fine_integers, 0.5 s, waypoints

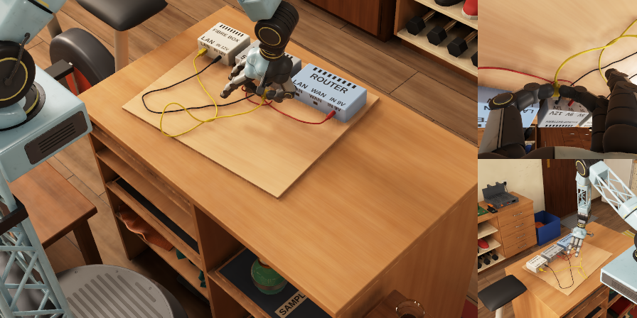R 658 -107 84, 3 27 -96, -48 85 22, 7, tips 0 -18 159, 30 96 176, 0 12 160, -30 95 177. Camera -302 -1199 1380, 42 54 -72, 73 -68 -8
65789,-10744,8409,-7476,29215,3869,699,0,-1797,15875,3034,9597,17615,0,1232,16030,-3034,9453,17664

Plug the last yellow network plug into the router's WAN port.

70311,-19847,5409,-3302,29519,667,0,0,-695,15177,3034,9483,17619,0,-414,15024,-3034,9441,17673
